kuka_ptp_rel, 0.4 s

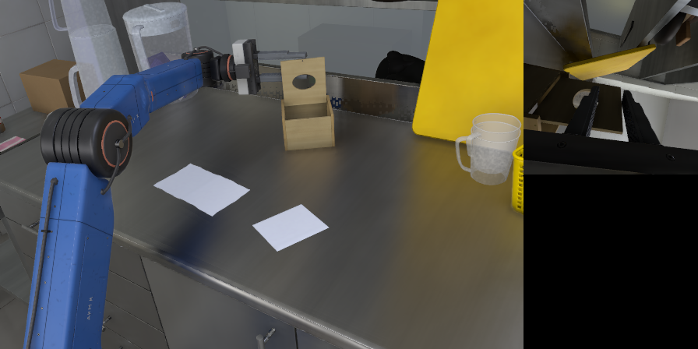R joints -24 32 69 -91 89 7, 1146 18 1016, 42 -91 2, 6 5 100, 38. Camera 221 -695 1432, 61 59 -52, 64 -76 -11

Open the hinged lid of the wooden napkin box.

PTP_REL {A1 -0.25, A2 1.51, A3 -0.63, A4 -2.64, A5 0.08, A6 -9.32}
GRIP(50.1)
